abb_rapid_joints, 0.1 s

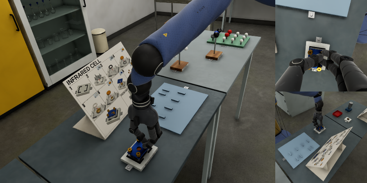R joints 107 -7 -117 74 -67 24 -7, 801 238 59, 0 0 -100, -100 1 0, 0, tips 0 -5 174, 15 11 178, -15 5 176. Torso joints 623. Camera 491 718 684, 46 -69 -57, -86 -49 -10
MoveAbsJ [107.3,-7.4,-116.6,73.9,-66.5,23.9,-7.3], vmax, fine, tool0;
g_MoveTo 0.0;
Set_thumb [0.0,-5.0,173.6];
Set_index [15.2,10.9,178.1];
Set_middle [-15.2,5.0,176.2];
Set_torso [622.9];

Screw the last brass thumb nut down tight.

MoveAbsJ [106.0,-7.2,-115.6,73.2,-67.8,22.6,9.2], vmax, fine, tool0;
Set_thumb [0.0,7.4,167.2];
Set_index [15.2,-5.3,171.1];
Set_middle [-15.2,-4.4,171.7];
Set_torso [621.2];
